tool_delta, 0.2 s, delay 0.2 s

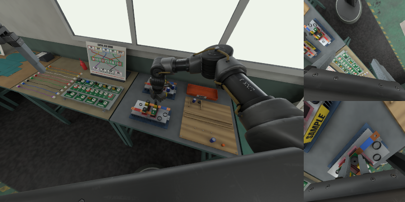R 36 586 443, 0 100 0, 62 0 -79, 24. L -366 171 227, 0 100 0, -94 0 -35, 110. Base. Camera 1533, 0 79 61, 100 0 0

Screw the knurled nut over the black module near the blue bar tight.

R499498501500500446515 L500500500 B500500500
